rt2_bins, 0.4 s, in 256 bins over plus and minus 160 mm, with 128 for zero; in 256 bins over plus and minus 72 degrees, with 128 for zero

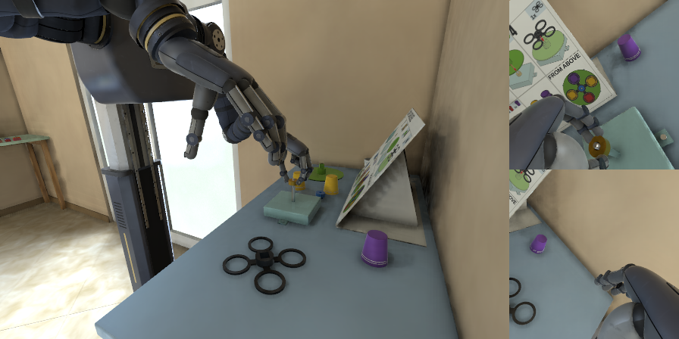R 460 -240 264, 0 0 -100, 97 26 0, 96, tips 15 -12 123, 21 106 124, 4 106 125, -13 107 122, -28 104 102. L 418 114 100, 0 -1 -100, -100 -5 0, 21, tips 15 -30 124, 23 -66 125, 6 -66 124, -10 -43 56, -22 -41 51. Base. Camera 634 -495 336, -46 83 -30, 88 47 -4

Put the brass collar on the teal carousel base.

0 128 128 128 128 128 128 0 128 128 128 128 128 128 128 128 128 128 128 128 128 128 128 128 128 123 128 128 128 239 128 128 128 128 128 128 128 128 128 128 128 128 128 128 128 128 128 128
